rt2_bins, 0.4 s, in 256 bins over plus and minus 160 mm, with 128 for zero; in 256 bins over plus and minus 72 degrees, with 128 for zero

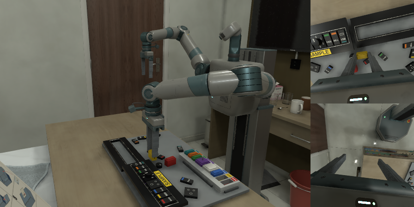R 383 -502 255, 0 0 -100, 0 100 0, 128. L 658 244 66, 0 -1 -100, -1 -100 1, 44. Base. Camera 1018 1086 545, -39 -88 -28, -92 40 1

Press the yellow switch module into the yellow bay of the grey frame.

0 128 128 128 128 128 128 0 91 178 147 128 128 88 194 128 128 128
